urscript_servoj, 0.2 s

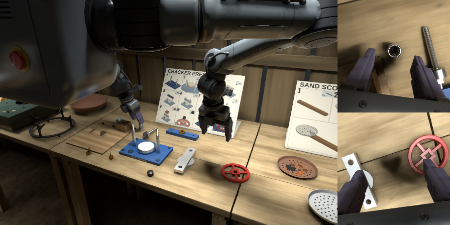R joints 92 62 -122 125 -56 -32 -25, 399 -305 153, 30 -5 -95, -17 -99 0, 84. L joints 83 27 -125 89 -35 -18 -57, 538 127 66, 33 -15 -93, -43 -90 -1, 54. Torso joints 764. Base. Camera -368 -486 595, 82 40 -42, 43 -90 -2
servoj([1.6026, 1.0831, -2.1320, 2.1756, -0.9800, -0.5606, -0.4371]) # right
rq_move(27) # right
servoj([1.4474, 0.4643, -2.1732, 1.5560, -0.6063, -0.3198, -0.9906]) # left
rq_move(109) # left
set_torso([0.764])
set_base([0.000, 0.000, 0.0000])

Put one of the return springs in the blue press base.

rq_move(25) # right
servoj([1.4311, 0.4513, -2.1745, 1.5224, -0.5907, -0.3018, -1.0100]) # left
rq_move(136) # left
set_base([0.000, 0.000, -0.0003])
